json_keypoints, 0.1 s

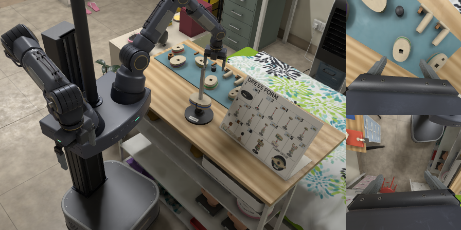R 323 -398 433, 0 0 -100, 0 100 0, 110. L 250 638 135, -2 6 -100, 96 27 0, 88. Base. Camera 980 -887 1320, -40 62 -68, 83 56 3
{"right": {"points": [323.2, -398.5, 553.1, 322.9, -463.3, 433.0, 323.0, -333.3, 433.2]}, "left": {"points": [251.7, 631.0, 254.5, 301.8, 652.7, 134.7, 197.4, 623.6, 134.8]}, "base": [0.0, 0.0, 0.000]}

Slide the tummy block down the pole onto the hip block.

{"right": {"points": [323.1, -398.2, 553.1, 323.0, -463.1, 433.0, 323.1, -333.1, 433.2]}, "left": {"points": [241.8, 637.9, 218.8, 295.1, 648.0, 98.8, 188.2, 630.0, 98.8]}}
